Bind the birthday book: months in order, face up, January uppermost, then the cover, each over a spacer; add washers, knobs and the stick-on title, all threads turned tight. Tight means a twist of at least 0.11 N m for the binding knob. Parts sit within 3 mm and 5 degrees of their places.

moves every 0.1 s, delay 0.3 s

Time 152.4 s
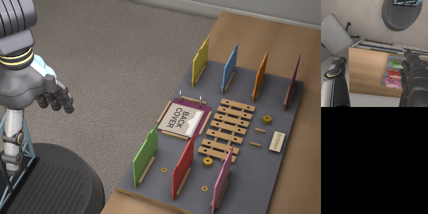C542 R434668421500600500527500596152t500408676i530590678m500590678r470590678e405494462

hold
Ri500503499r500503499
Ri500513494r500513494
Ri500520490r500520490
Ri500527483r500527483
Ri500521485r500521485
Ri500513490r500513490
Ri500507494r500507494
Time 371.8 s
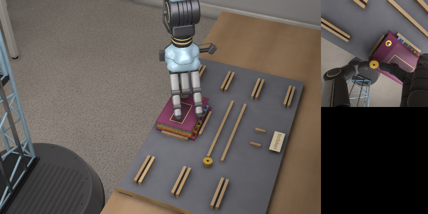C542 R509732530500600501524501403024t500475658i530622660m500522660r470616664e492551554

R501499500500444499500r500505496
R500500500499444500500r500504496
R499500501499444500500
R499500502500444500500
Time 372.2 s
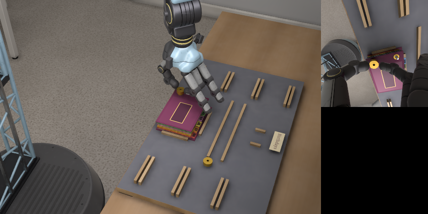C542 R510732530501600501583500444024t500475658i530622660m500522660r470621660e492549543

R500500500500444500500
R499500500500445500500
R499500501500444500500
R499500500500444499500
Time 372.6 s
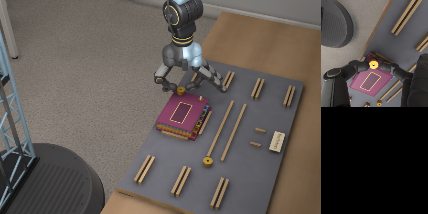C542 R510732531501600501598499521024t500475658i530622660m500522660r470624657e491549537

R499500499500444499500
R499500500500445499500
R499500500499445500500
R499500500499444500500
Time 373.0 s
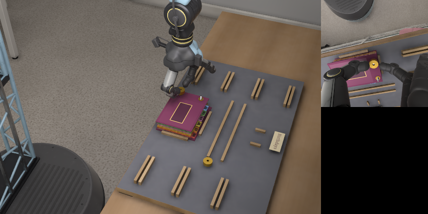C542 R510732531501600501553499584024t500475658i530622660m500522660r470624657e491549533

R499500500499444500500
R499500499500445500500
R500499499500450500500
R500500499500457499500t500501500i500503497m500499500e500500498
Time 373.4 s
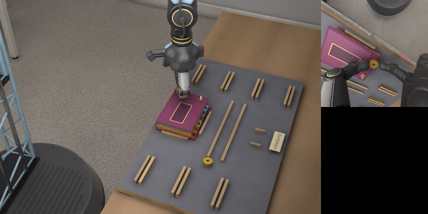C542 R509732531500600501477499597024t500475658i530622660m500522660r470624657e491549531

R500500500500473499500t500505500m500496500
R500500500500488500500m500495500
R500500500t500505500m500495500
Rt500499500m500495500
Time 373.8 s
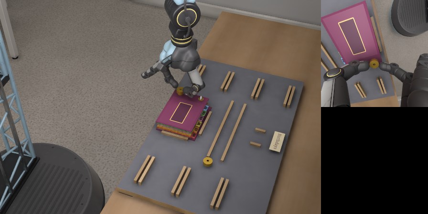C542 R509732531501600501422500563023t500476658i530621660m500522660r470624657e490548528

Rt500500499i500503497m500498499r500499501
Rt500501498i500500499m500497498r500495505
Rt500503498i500499501m500497498r500493506
R500500500500506500500i500499501r500493506
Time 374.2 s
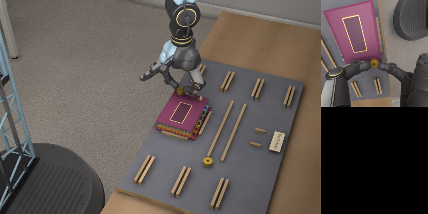C542 R509732531500600501419500558017t500478659i530621660m500518661r470624657e490548529

R500500500500518500500t500503499
R500500500500532500500i500499501r500496503
R500500500500543500500
R500500500500546500500
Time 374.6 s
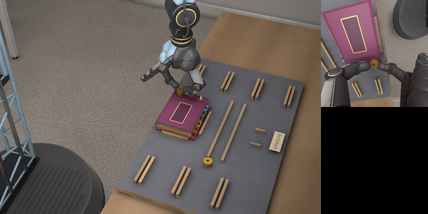C542 R509732531500600501422500563017t500478658i530618663m500518660r470618663e490549529

R500500500500543500500r500497502
R500500500500533500500
R500500500500517500500
R500500500501505500500r500498501
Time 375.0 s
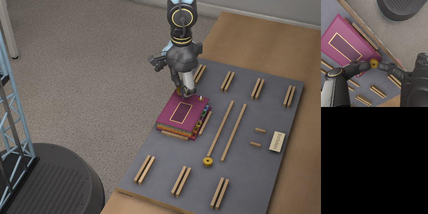C542 R509732531501600501470500595016t500478658i530617663m500518660r470614665e491548531

hold
hold
hold
R500500500500501500500t500505498m500493497
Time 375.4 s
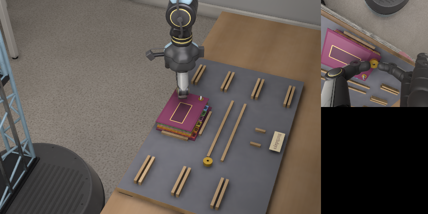C542 R509732531501600501492499600016t500478658i530617664m500518660r470612667e491548531

R500500500500506500500t500508496i500498501m500487494r500498502
R500500500500512500500t500511494i500496503m500483491r500493504
R500500500500517500500i500494504r500492505
R500500500500521501500t500512494i500492505m500482490r500493504
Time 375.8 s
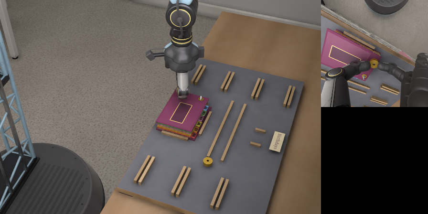C542 R509732531501600501493499600016t500478658i530617664m500518660r470611668e491548531

R500500500500522501500i500492505r500493504
R501500500500522500500i500492505r500494503
R501500500500521500500i500492505
R501500499500521500500r500496501
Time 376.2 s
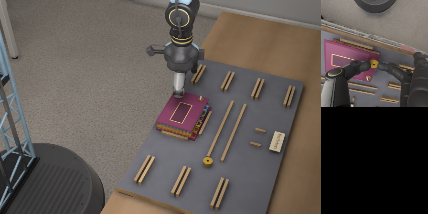C542 R509732531500600501518499598016t500478658i530609669m500518660r470603673e491548532

R501500499500519500500
R501499499500516500500
R501499500500510500500
hold
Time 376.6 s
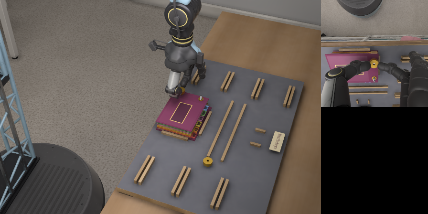C542 R510732531500600501547499588016t500478658i530601674m500518660r470596675e491549533

R500500500
hold
hold
R500500500501504500500
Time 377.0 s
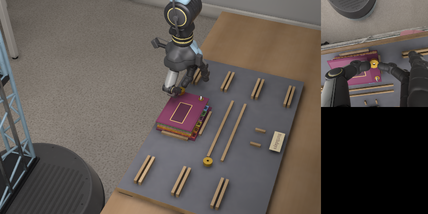C542 R510732531500600500557500582016t500478659i530600675m500518660r470595675e491548534

R500500500501508500500
R500500500500512500500
R500500500500514500500
R501500500500514500500
R500500500500512500500t500509496m500486493r500499501
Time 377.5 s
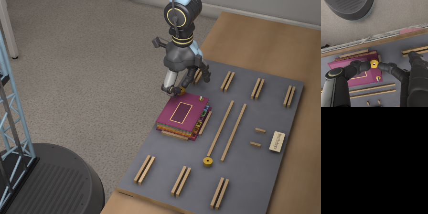C542 R510732531500600501563499578016t500479658i530600675m500518660r470595675e491548533

R500500500500507500500t500503499m500495498r500500501
Rt500499500m500501500r500500499
Rr500500499
Rt500499500m500502500
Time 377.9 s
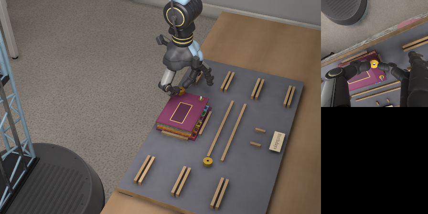C542 R510732531500600501576499565016t500478659i530600675m500518661r470595676e491548535

R500500500500501500500t500498500m500502500r500501500
Rt500496500i500502499m500504500r500502499
Rt500495500i500509494m500505500r500510495
Rt500497500i500514491r500515492
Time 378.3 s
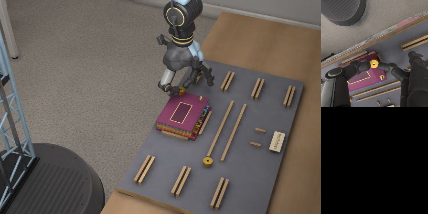C542 R510732531500600501576499565018t500478659i530600675m500519661r470595675e491548534

Rt500499499i500518488r500520488
Rt500501499i500515489m500499499
Ri500510492r500510493
Rt500501500i500505495m500499500r500508494
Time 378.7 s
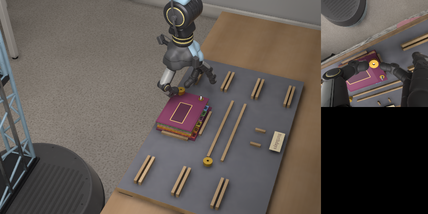C542 R510732531500600501577499564027t500474658i530611668m500524661r470607669e491548535

Ri500503497r500506495
R500500500500492500500r500504497
R500500499500477500500r500502498
R499500499500462499500
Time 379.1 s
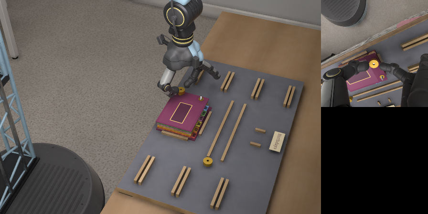C542 R510732531500600501577499564025t500475658i530623659m500523660r470622659e491548535

R499500499500451499500
R499500500500445500500r500504496
R499500500499443500500r500505496
R499500499499447500500
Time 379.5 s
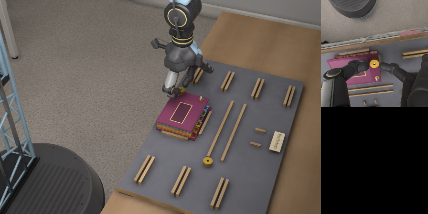C542 R510732531501600501548499588025t500475658i530624657m500523660r470621660e491548533

R499500499500454500500
R500499499500467500500t500503500m500496500r500501499
Rt500505500m500495500
Rm500495500
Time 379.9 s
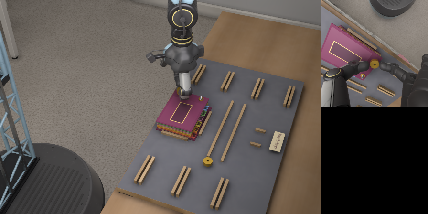C542 R509732531500600500473500596025t500475658i530624657m500523660r470624658e491548531

Rt500504500m500500499
R500500499500508500500t500499500m500501499
R500501500500522500500t500500499i500498502m500496498r500498502
R500500500500536500500i500494505r500495504
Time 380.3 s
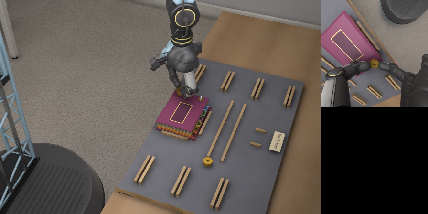C542 R509732531500600501454500589018t500478658i530624657m500520661r470625657e490548529

R501500501500546500500i500493506r500495505
R502500500501551500500i500492506r500495504
R501500499501553500500i500493505m500496499r500494505e500499506
R500500499501553500500i500494504r500494504
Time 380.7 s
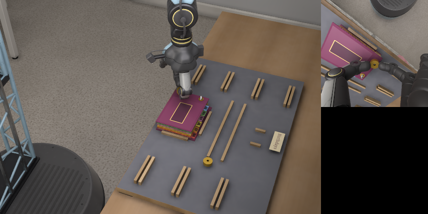C542 R509732531500600500487500599018t500478657i530621660m500520660r470621660e491548530

R500500499500557501500i500496503
R501500499500558501500r500497502
R501500499500553500500r500497502
R500500499500548500500t500502500i500499501m500497499
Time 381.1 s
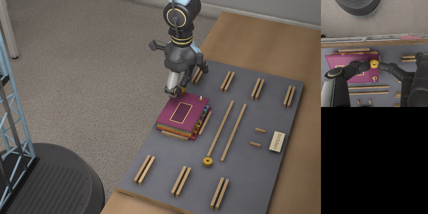C542 R510732531501600501555499583018t500478658i530613666m500519660r470614666e491548532

R500500499500543500500
R500500500501531500500t500503499
R500500501501515500500
hold
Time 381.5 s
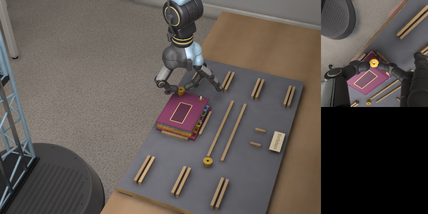C542 R510732530501600500597499524018t500477658i530611668m500518660r470611667e491549536

hold
hold
hold
R500500500500514500500
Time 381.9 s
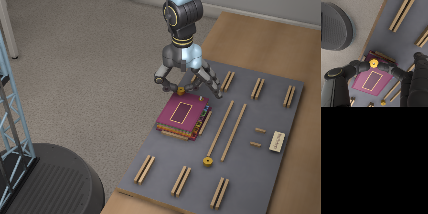C542 R510732530501600501600499504017t500477658i530611668m500518660r470611668e491549537

R500500500500526500500
R500500500500522500500
Rm500498499
hold
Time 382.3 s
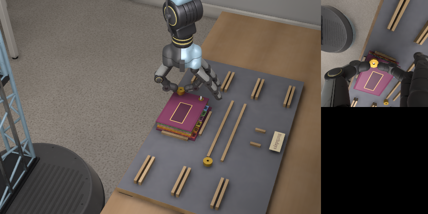C542 R510732530501600501600499498017t500477658i530611668m500517660r470611668e491549537

R501500499500500500500
hold
Rt500501499m500499500
Rt500501500m500501500
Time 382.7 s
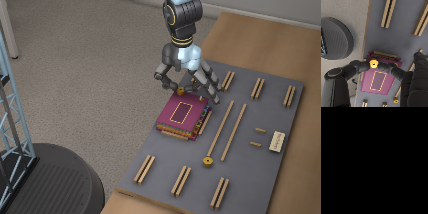C542 R510732530501600501598499479017t500477658i530611668m500518660r470611668e491549538

R500500500500501500500t500499500
hold
R500500500500493500500t500498500m500502500
R500500500500480500500t500497500i500505497m500505500r500505497
R500500500499466500500t500499500i500509493m500504500r500509494
